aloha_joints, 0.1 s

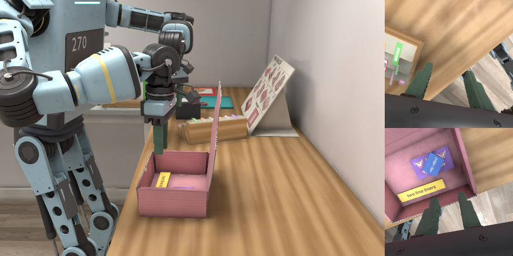R joints 50 51 -42 105 65 -104 39, 421 -329 162, -1 -1 -100, 1 -100 1, 30. L joints 86 26 -94 113 78 -86 41, 345 67 162, -1 0 -100, -73 -68 0, 52. Torso joints 519. Base. Camera 663 -1167 494, -18 93 -31, 98 20 1
[1.505, 0.454, -1.645, 1.980, 1.361, -1.499, 0.721, 0.47, 0.866, 0.887, -0.735, 1.834, 1.129, -1.820, 0.675, 0.28, 0.519, 0.000, 0.000, 0.000]

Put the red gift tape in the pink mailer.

[1.505, 0.451, -1.645, 1.979, 1.362, -1.500, 0.723, 0.47, 0.865, 0.889, -0.734, 1.833, 1.129, -1.819, 0.673, 0.28, 0.519, -0.006, 0.026, 0.000]
